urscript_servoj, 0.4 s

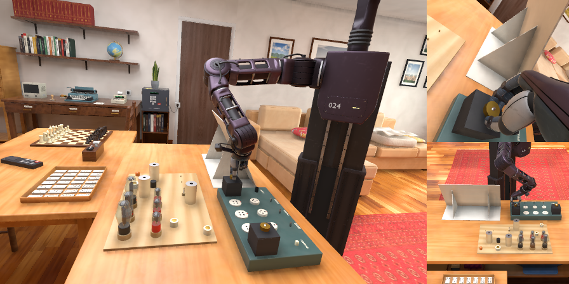R joints 88 59 -134 115 89 -81 -148, 276 -311 910, 0 0 -100, -91 -41 0, 16, tips 12 22 105, 21 53 106, 5 50 106, -8 34 55, -18 33 50. Torso joints 782. Base. Camera 1006 -31 1259, -85 -44 -28, -48 87 8
servoj([1.5286, 1.0247, -2.3303, 2.0105, 1.5453, -1.4103, -2.5866])
rq_move(203)
set_thumb([0.012, 0.022, 0.105])
set_index([0.021, 0.053, 0.106])
set_middle([0.005, 0.050, 0.106])
set_ring([-0.008, 0.034, 0.055])
set_little([-0.018, 0.033, 0.050])
set_torso([0.782])
set_base([0.000, 0.000, 0.0000])

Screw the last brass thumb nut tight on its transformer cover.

servoj([1.5026, 1.1636, -2.2561, 1.8749, 1.8402, -1.2664, -2.3443])
rq_move(254)
set_thumb([0.015, 0.045, 0.097])
set_index([0.018, 0.038, 0.101])
set_middle([0.005, 0.040, 0.100])
set_ring([-0.008, 0.033, 0.051])
set_little([-0.017, 0.033, 0.047])
set_base([0.000, 0.000, 0.0001])
